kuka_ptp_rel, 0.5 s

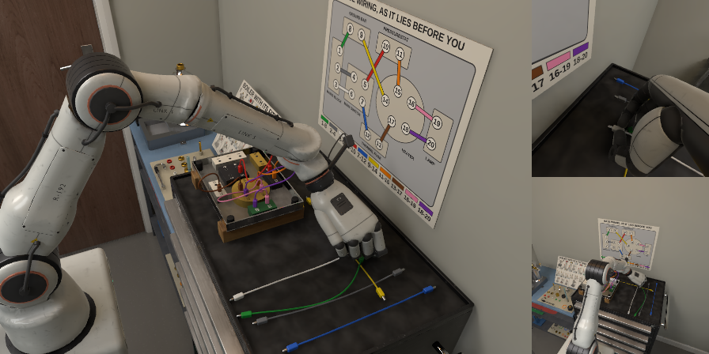R joints -2 29 96 -70 57 115, 740 -118 10, 34 -1 -94, 6 -100 3, 0, tips 25 53 154, 26 80 156, 9 62 95, -14 58 85, -30 58 77. Torso joints 527. Base. Camera 238 -651 740, 34 72 -60, 91 -42 0

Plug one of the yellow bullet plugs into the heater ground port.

PTP_REL {A1 0.08, A2 -1.02, A3 -0.75, A4 0.88, A5 1.17, A6 -2.31}
SET_thumb({thumb_x -0.2, thumb_y 0.5, thumb_z 0.5})
SET_index({index_x -0.1, index_y -0.4, index_z 0.6})
SET_middle({middle_x 0.1, middle_y 0.0, middle_z 0.5})
SET_ring({ring_x 0.0, ring_y 1.6, ring_z -0.2})
SET_little({little_x -0.6, little_y -0.9, little_z 0.1})
